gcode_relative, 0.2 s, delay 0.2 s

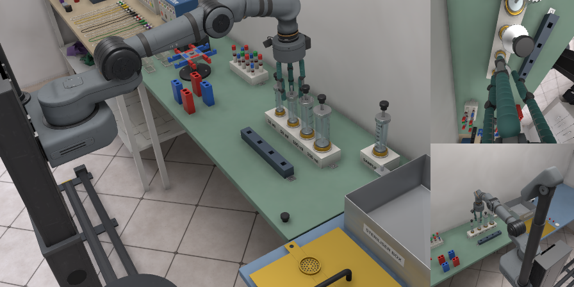R 742 -36 172, 2 0 -100, -54 -84 -1, 49. Base. Camera -45 -1207 1069, 31 74 -60, 87 -47 -13

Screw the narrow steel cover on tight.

G91 G1 X0.3 Y-0.5 Z0.3 A-0.4 B0.3 C23.8 S48.6
